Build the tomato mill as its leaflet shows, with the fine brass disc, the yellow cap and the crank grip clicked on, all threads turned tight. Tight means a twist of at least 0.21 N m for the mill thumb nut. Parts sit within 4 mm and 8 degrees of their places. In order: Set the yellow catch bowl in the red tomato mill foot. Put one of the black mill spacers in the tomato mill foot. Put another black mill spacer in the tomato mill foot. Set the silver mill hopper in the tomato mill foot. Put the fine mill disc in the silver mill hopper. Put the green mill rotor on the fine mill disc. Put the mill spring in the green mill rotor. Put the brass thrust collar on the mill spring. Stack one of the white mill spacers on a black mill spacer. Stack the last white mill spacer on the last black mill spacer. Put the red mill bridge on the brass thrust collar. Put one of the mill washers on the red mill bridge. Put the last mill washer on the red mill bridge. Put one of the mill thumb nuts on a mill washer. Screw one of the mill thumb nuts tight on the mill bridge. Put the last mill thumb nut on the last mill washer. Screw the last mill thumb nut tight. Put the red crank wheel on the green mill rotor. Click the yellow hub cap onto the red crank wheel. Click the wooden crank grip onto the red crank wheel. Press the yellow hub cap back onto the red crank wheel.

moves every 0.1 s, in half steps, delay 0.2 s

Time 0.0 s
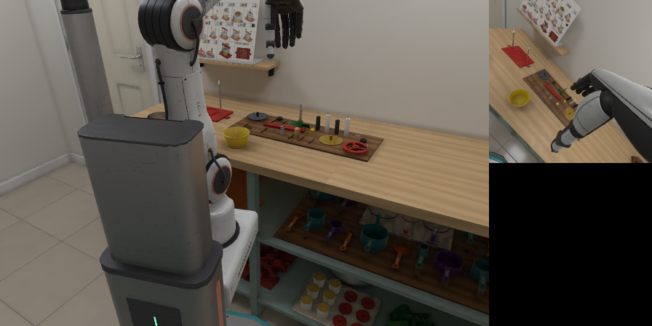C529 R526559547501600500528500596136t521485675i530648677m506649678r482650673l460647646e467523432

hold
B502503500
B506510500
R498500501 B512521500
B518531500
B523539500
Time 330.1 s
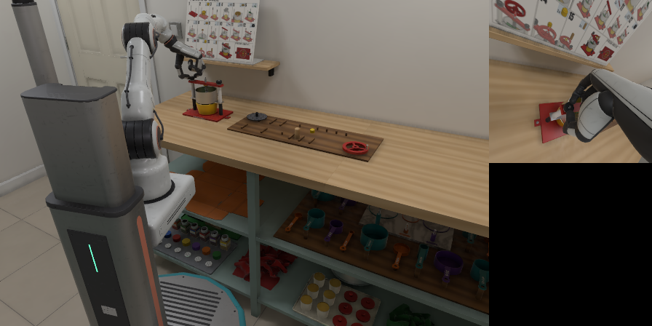C529 R437617680504600501594496535008t521546654i526586656m509564589r486560580l469560572e414551560

R497500499500510500500
R497500499500510500500t509517493
R497500499500510500500
R497498499498512501500
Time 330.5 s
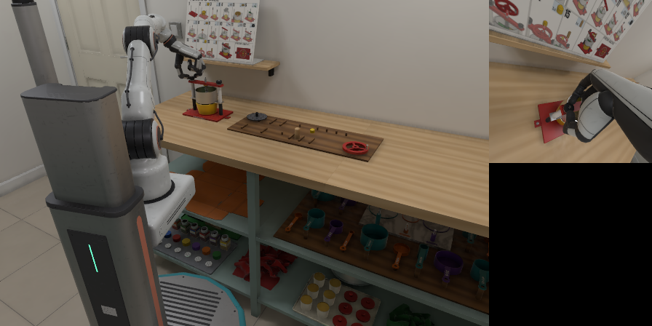C529 R437617680503600501596497528008t520546654i526586656m509564589r486560580l469560572e413554562

R497500499498512501500
R498500501500510500500
R499500498499510498500t509517492i502486493
R499500498500512500500
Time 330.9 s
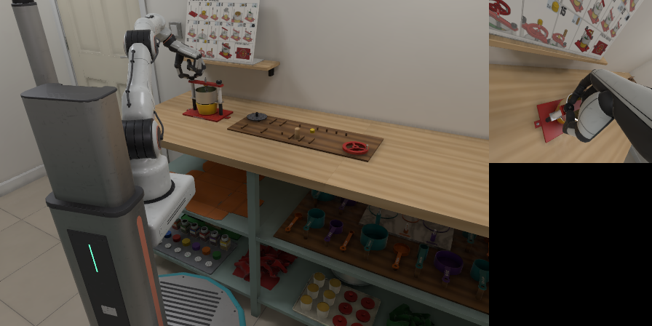C529 R437617680503600500598497521008t521546654i526586656m509564589r486560580l469560572e413557565

R497500499500518500500
R497500499498524501500
R497500499498524501500
R499500498500520500500
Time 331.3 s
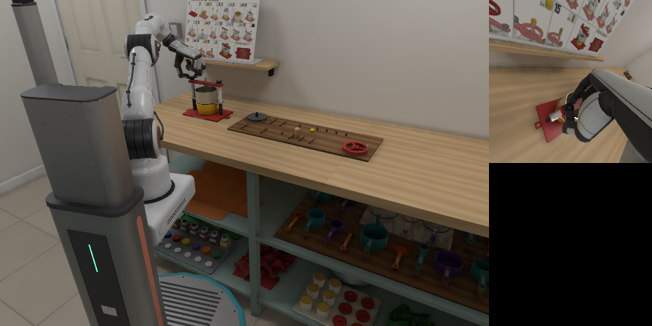C529 R437617680504600500599496512008t522546654i525586656m509564589r486560580l469560572e412562569

R499502498500516500500
R498502496500512500500e497586538
Rt509516492
hold
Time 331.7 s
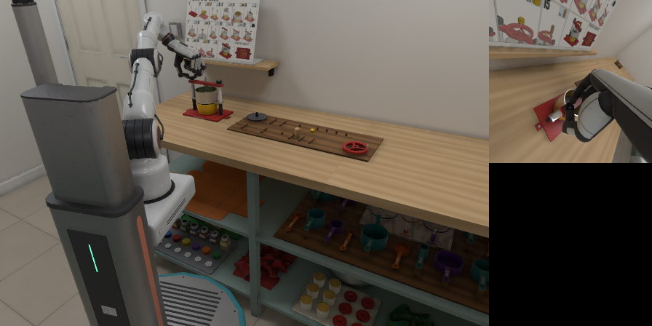C529 R437616680503600499600497497008t522546654i525587657m509564589r486560580l469560572e411576576

Rt504515493i503483491
R501498497500500500500
hold
hold
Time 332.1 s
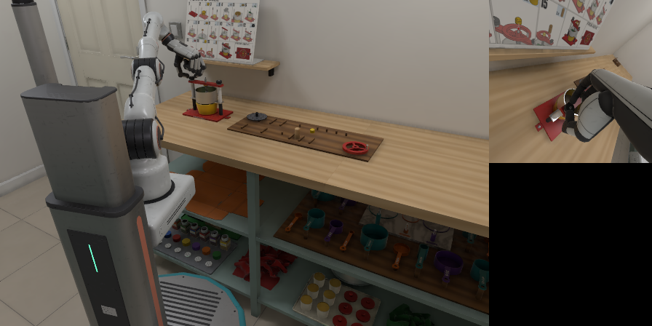C529 R437616680504600499600496495008t522546654i525587657m509564589r486560580l469560572e411583579

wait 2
Rt502508497i502491496
R500502496t500501500i500499500e498530512
R500504494498502501500t500499500i500501500e500542511
Rt500498500i499502500e500524506
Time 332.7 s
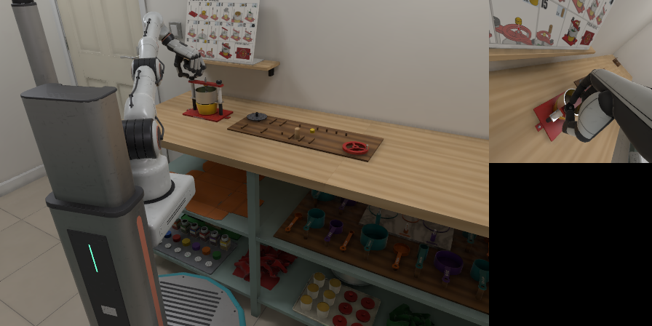C529 R437616681504600500600496495008t522546654i525587657m509564589r486560580l469560572e411583579

Rt500497500i499503500
R500502496500500500500t500496500
Rt501494501i499506500m500499505r500498503l500499502e501502497
R502498495i499506500m500498510r500499505l500497507
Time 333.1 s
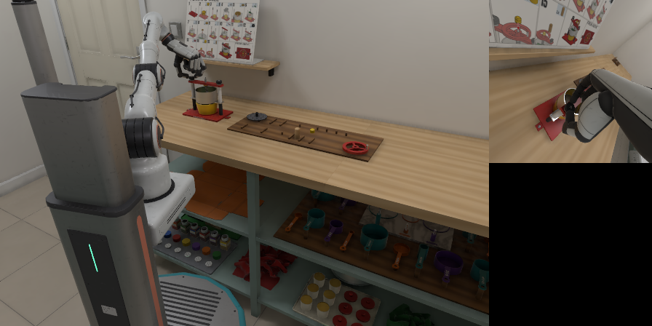C529 R437617680503600499600497494011t522545654i525590657m509564589r486560580l469560572e411588581

Rt502497501m500497511r500499505l500498505
Ri500500499m499500509r500498509l501498508
Rm499500506r500498507e502490499
Ri500498500r500499507l501499505e501464491
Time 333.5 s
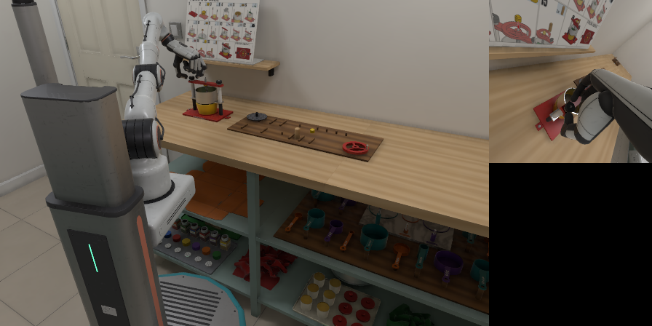C529 R436617680504600499600496494019t523539655i524596657m509561598r486559584l469557577e410589580

Rm500500503r500500503
Rr500500502l501500502e500512506
R500492496l501499501
R502484495r500500501e502490495
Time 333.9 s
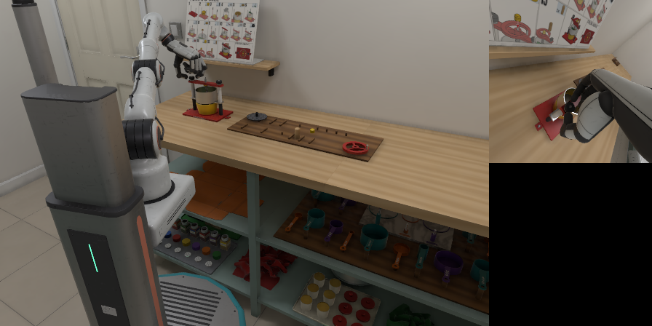C529 R437617680504600499600496494018t524539655i524595657m509561604r486557593l469556583e411584579

Re503478492
R502494495501500502500
hold
hold
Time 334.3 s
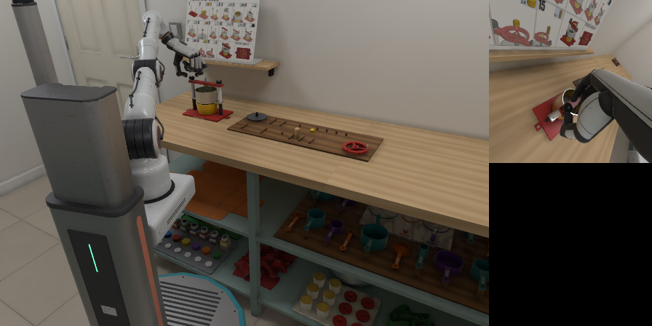C529 R437615680503600499600496494018t524539655i524595657m509562605r486557594l470555584e411584579

hold
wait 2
Re501492497
R502498495
hold
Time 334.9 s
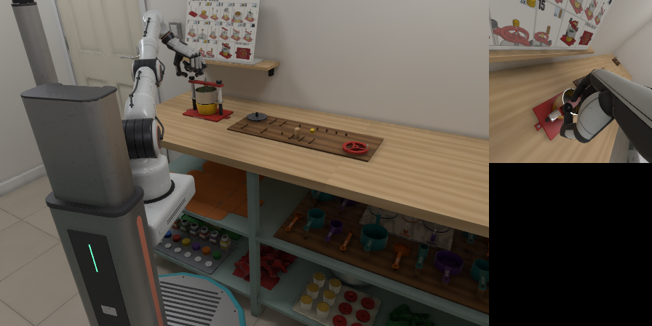C529 R437615680503600499600497494018t524539655i524595657m509562605r486557594l470555584e411584579

hold
hold
Re500488496
R500496496
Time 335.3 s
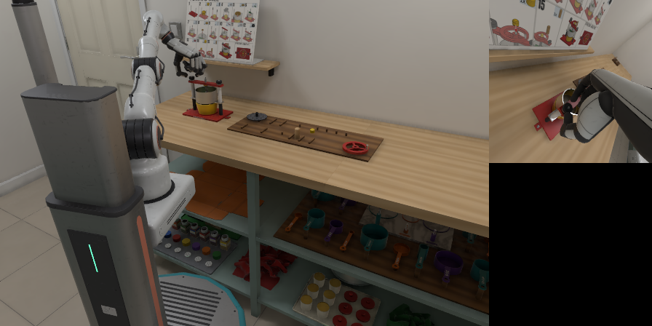C529 R437615680503600499600497494018t524539655i524595657m509562605r486557594l470555584e411582579

R502494495
R508482492
R516470491500498500500
R525470487500496500500e511448480
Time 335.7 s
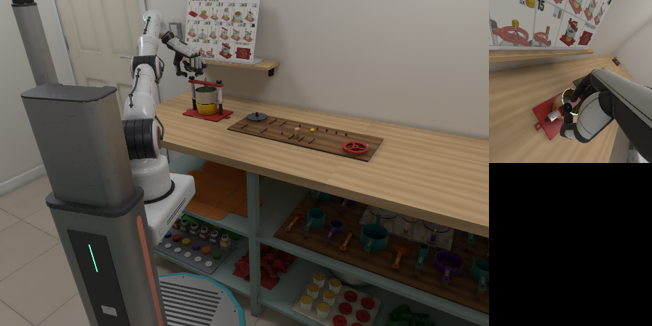C529 R437615680503600499600497494018t524539655i524595657m509562605r486557594l470555584e411581578

R530482483500496500500
R530486479
R529488481500496500500
R531488480
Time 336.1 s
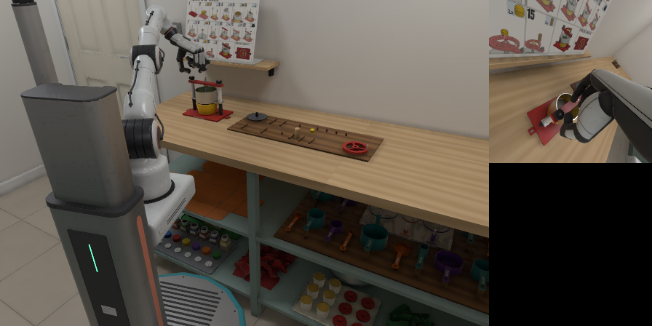C529 R442610677503600499600497497018t524539655i524595657m509562605r486557594l470555584e413571574

R548488471502494499500
R571490457502492499500
R588490446501490502500
R589494443501488502500
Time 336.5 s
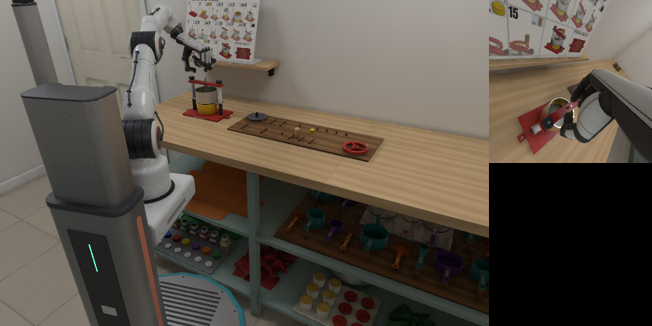C529 R451608672503600499600497501018t524539655i524595657m509562605r486557594l470555584e417558566

R592498440502488499500
R591502438502488499500
R589504439500488500500
R590506436500490500500
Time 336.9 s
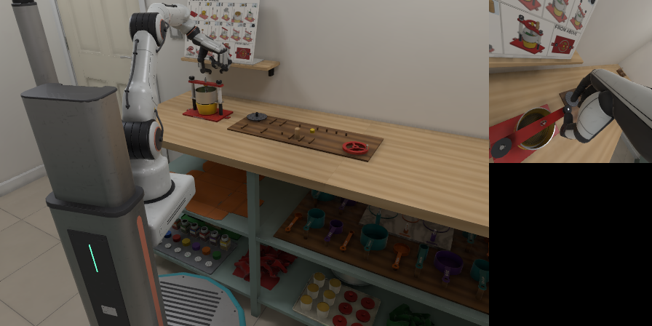C529 R469608660502600500599498510018t524539655i524595657m509562605r486557594l470555584e424543551

R588506437500490500500
R588506437501488497500
R588508435501488497500
R587510433499490498500
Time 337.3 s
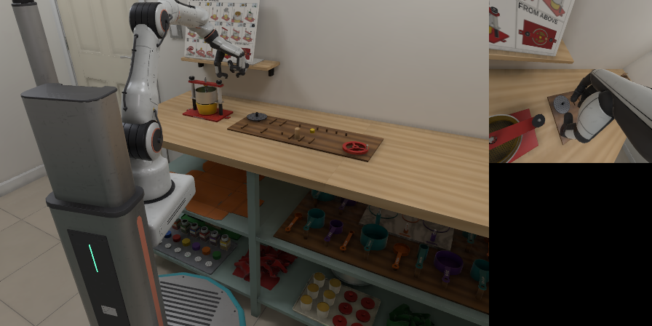C529 R488610647501600500598499519018t524539655i524595657m509562605r486557594l470555584e430534538

R585512434500490500500
R584512436502488499500
R583512435501488497500
R586512431499490498500
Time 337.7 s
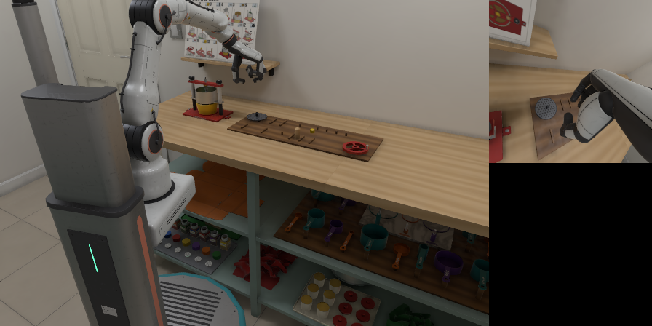C529 R507613633501600500596499527018t524539655i524595657m509562605r486557594l470555584e434530528

R584512432500490500500
R582514433502490499500
R580516434501490497500
R582514433501488497500
